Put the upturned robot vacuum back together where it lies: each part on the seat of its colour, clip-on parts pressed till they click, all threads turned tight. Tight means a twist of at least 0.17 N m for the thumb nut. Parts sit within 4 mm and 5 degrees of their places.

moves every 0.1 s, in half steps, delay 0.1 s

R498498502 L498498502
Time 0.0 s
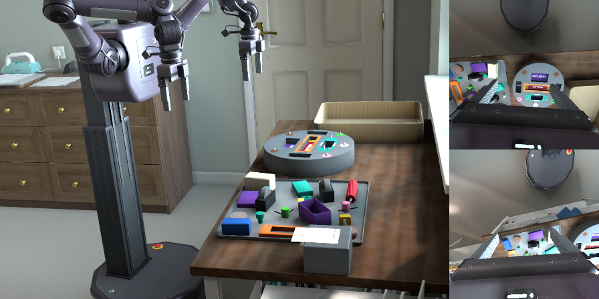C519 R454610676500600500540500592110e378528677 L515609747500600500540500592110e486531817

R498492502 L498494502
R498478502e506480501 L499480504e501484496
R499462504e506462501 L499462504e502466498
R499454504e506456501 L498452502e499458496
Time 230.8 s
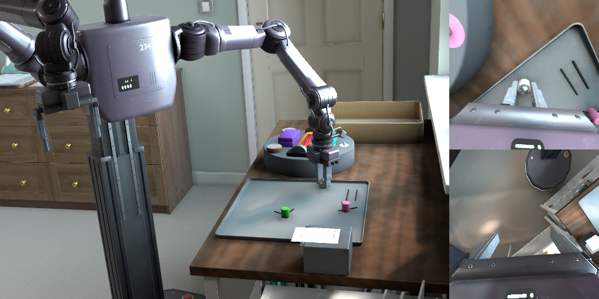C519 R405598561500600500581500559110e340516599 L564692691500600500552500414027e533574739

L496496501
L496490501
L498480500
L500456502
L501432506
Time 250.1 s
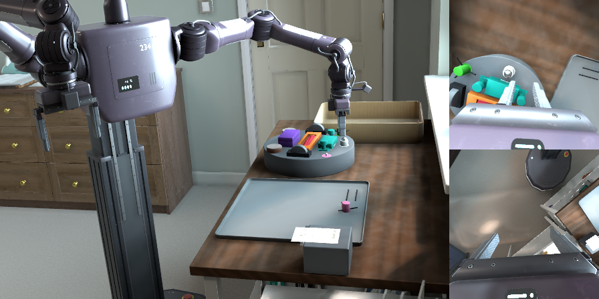C519 R405598561500600500581500559110e340516599 L587663729500600500490500400037e523566756

L480498396
L480500396
L480498396
L480498398
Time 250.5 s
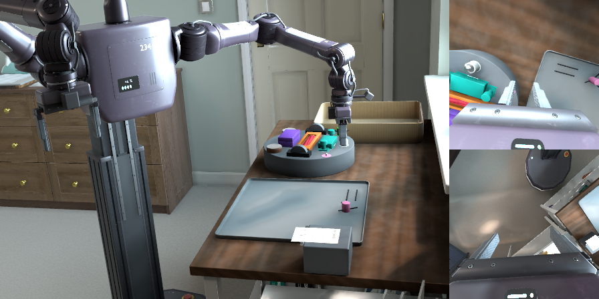C519 R405598561500600500581500559110e340516599 L583663703500600500490500400037e529570747

L480498396
L480498398e530510440
L482498398
L482496398
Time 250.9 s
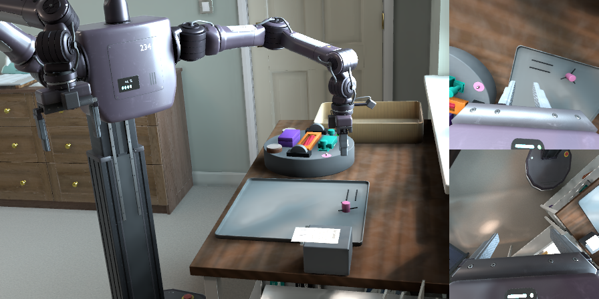C519 R405598561500600500581500559110e340516599 L580663682500600500490500400037e534572738

L480502398
L480514396
L480530398
L482550408
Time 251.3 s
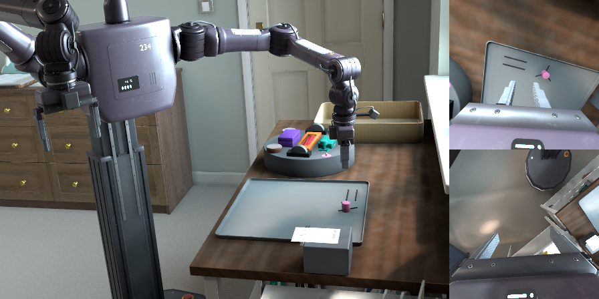C519 R405598561500600500581500559110e340516600 L576666659499600500490500400037e539575721

L485566423
L489568449
L492556471
L496536489
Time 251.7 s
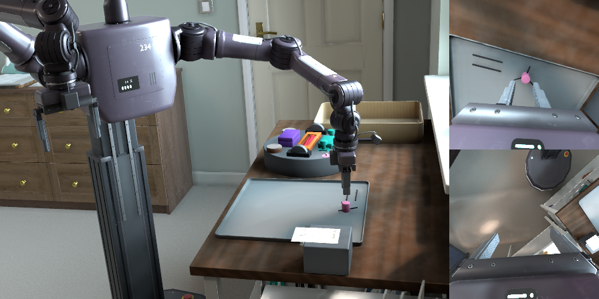C519 R405598561500600500581500559110e339516600 L574681643499600501490500400037e539583702

L498516498
L498504502
hold
hold
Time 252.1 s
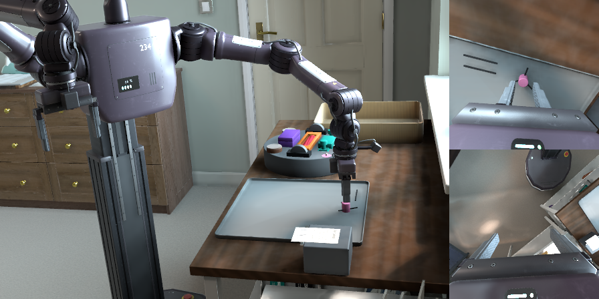C519 R405598561500600500581500559110e339516600 L574684643500600500490500400037e539585701

hold
L498512502
L498526502
L498528502
L498518500
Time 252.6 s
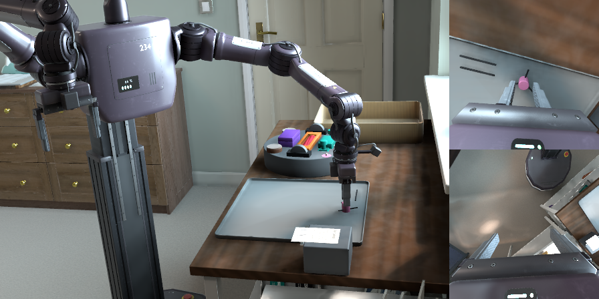C519 R405598561500600500581500559110e340516600 L574688643499600500490500401037e538586700

L498508502
hold
hold
L497498503500500498463
